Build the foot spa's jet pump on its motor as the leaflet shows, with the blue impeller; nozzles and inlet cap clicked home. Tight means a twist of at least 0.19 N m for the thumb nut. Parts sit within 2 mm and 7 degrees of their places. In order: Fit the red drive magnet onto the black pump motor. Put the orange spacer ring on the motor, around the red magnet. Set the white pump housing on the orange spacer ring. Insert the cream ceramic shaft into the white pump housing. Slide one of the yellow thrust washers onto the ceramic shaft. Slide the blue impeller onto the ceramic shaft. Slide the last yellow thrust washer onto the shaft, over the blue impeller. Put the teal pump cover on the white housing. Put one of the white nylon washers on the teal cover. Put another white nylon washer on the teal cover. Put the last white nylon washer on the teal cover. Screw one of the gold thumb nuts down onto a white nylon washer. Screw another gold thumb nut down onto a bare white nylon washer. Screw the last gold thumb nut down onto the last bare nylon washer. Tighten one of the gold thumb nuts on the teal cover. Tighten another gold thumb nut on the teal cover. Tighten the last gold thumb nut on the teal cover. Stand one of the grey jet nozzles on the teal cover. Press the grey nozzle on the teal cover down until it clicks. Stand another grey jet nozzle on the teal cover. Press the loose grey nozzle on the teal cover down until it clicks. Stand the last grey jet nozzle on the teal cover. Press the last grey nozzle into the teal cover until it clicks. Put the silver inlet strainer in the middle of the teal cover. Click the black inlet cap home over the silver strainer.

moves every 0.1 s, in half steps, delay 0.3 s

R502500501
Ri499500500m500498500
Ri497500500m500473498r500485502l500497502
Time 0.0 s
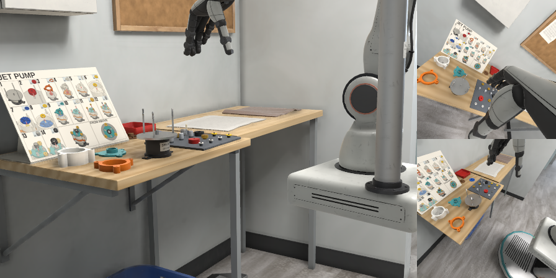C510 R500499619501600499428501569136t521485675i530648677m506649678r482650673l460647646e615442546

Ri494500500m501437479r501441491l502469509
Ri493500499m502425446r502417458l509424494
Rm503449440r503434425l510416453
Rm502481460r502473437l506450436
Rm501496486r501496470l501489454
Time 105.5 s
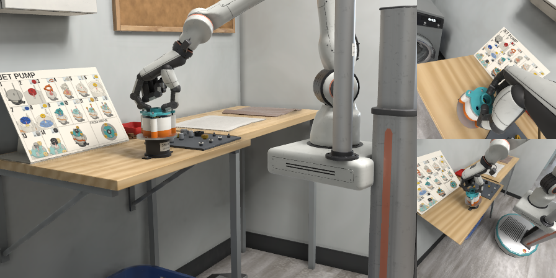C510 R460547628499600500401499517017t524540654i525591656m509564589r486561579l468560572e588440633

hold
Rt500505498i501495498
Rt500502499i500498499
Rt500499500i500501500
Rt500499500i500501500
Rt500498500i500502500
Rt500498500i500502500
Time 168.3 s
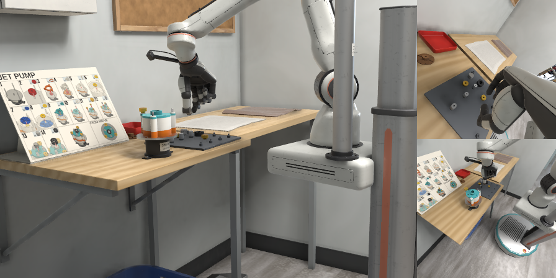C510 R489555675501600501527499596016t524540655i525593657m509562605r486557594l470556584e576442635

R510548507
R504526502
R500508500
hold
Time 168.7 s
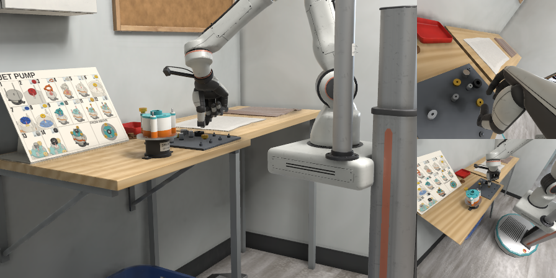C510 R496569682502600501524498597016t524540655i525593657m509562606r486557594l470556584e573443637

R502500501
hold
hold
R501512503
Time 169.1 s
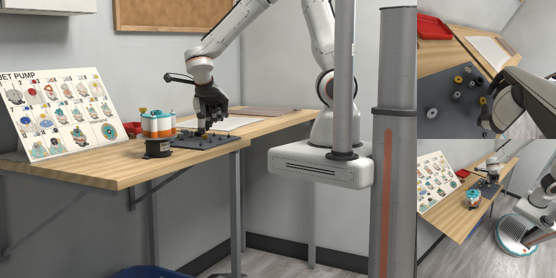C510 R496571682502600502524497597016t524540655i525593657m509562606r486557594l470556584e572443637

R501524503499500502500
R501526503
R502518501
R502508501
hold
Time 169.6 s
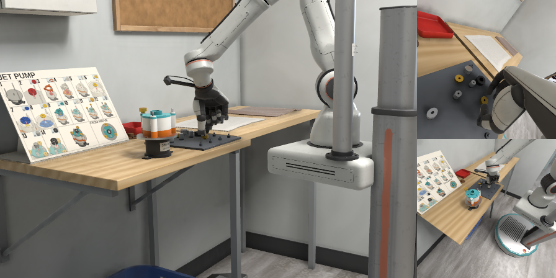C510 R496575683501600502524498597016t524540655i525593657m509562606r486557594l470556584e569444637

hold
hold
Rt500504500i500497500
Rt500506500i500495500
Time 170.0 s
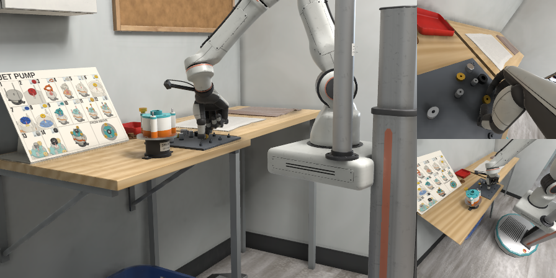C510 R496577683501600502524498597016t524540655i525593657m509562606r486557594l470556584e569445637

Ri500495500
Ri501495500
Rt500497500i501495500
Rt500498499i500499499
Rt501502498i500498498m500500498r499500499l500500499
